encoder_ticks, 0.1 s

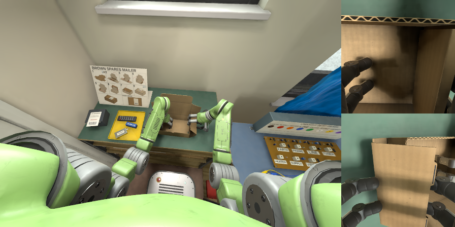R joints 4 -16 48 77 160 134 46, 468 -109 80, 6 46 -88, 0 89 47, 45, tips 18 -31 129, 18 31 130, -18 31 130, -18 -30 130. L joints -15 -3 34 74 131 132 55, 476 96 18, 0 1 -100, 2 100 1, 75, tips 18 46 147, 18 -45 146, -18 -45 146, -18 46 147. Torso joints 694. Base. Head 6 57. Camera 98 6 768, 54 5 -84, 10 -99 0
2096,1870,2595,2920,3864,3568,2575,45,18,-31,129,18,31,130,-18,31,130,-18,-30,130,1881,2009,2432,2895,3537,3554,2670,75,18,46,147,18,-45,146,-18,-45,146,-18,46,147,694,0,0,2048,2113,2699

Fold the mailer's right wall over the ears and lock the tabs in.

2051,1880,2578,2931,3883,3539,2636,44,18,-29,130,18,31,130,-18,31,130,-18,-29,130,1871,2014,2420,2886,3528,3541,2686,80,18,45,146,18,-51,147,-18,-50,147,-18,46,147,693,0,0,2048,2113,2699
